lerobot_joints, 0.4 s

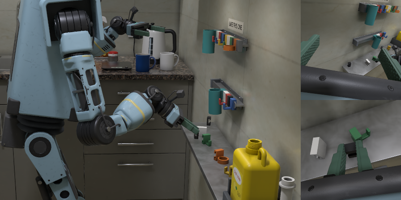R joints 17 17 -36 110 -29 -74 -121, 474 -193 50, 77 -25 -58, -31 -95 0, 19. L joints 21 39 13 121 -82 58 -40, 456 264 369, 59 -80 -7, -80 -59 -9, 110. Torso joints 503. Base. Camera -166 -1626 572, 30 92 -25, 95 -30 2
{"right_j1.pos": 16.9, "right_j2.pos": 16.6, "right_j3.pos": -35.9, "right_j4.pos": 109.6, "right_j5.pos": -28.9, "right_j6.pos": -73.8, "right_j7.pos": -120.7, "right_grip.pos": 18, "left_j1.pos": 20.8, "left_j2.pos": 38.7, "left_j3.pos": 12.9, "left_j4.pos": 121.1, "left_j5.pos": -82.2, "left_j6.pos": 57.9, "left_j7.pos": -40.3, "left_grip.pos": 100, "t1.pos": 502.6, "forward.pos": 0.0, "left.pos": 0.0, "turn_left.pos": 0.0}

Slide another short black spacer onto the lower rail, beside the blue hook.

{"right_j1.pos": 11.8, "right_j2.pos": 14.7, "right_j3.pos": -29.8, "right_j4.pos": 112.5, "right_j5.pos": -37.4, "right_j6.pos": -83.8, "right_j7.pos": -113.8, "right_grip.pos": 0, "left_j1.pos": 20.9, "left_j2.pos": 38.7, "left_j3.pos": 12.9, "left_j4.pos": 121.2, "left_j5.pos": -82.3, "left_j6.pos": 57.9, "left_j7.pos": -40.2, "left_grip.pos": 100, "t1.pos": 502.3, "forward.pos": 0.1, "left.pos": 0.1, "turn_left.pos": 0.0}
